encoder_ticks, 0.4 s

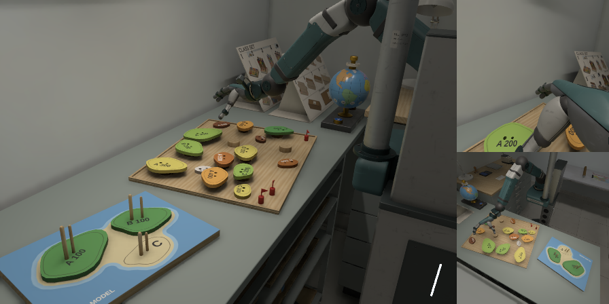R joints -75 50 89 -22 50, 215 733 130, -31 64 -71, 79 59 19, 96, tips 15 -23 117, 21 116 118, 4 117 120. Torso joints 598. Base. Camera -916 75 541, 80 44 -40, 49 -87 3
1191,2619,3062,1793,2617,96,15,-23,117,21,116,118,4,117,120,598,0,0,2048

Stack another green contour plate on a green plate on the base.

1152,2719,2938,1817,2617,96,15,-23,117,21,116,119,4,117,119,598,0,0,2048
